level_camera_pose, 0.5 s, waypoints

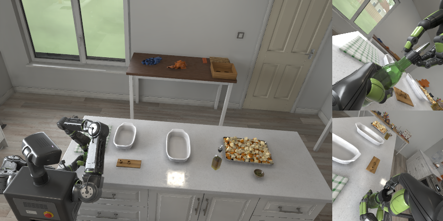R -451 1176 1149, 0 100 1, 98 0 -22, 30, tips 15 24 124, 24 70 126, 6 69 125, -10 42 56, -22 41 51. L -422 1291 1150, 98 8 17, 17 2 -99, 17, tips 15 -33 123, 21 -70 124, 5 -60 125, -12 -65 121, -27 -80 109. Base. Camera 1367, 4 59 81, 100 -6 0
R387794537500600501598500478030t500500500i500500500m500500500r500500500l500500500 L395823538598508517517502401017t500500500i500500500m500500500r500500500l500500500 B500500500

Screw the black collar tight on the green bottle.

R388794537500600500596500528046t499493500i500508500m500508500r500499506l501498506 L394823538598509517517502401002t502477492i499509499m500505498r501506498l500501500
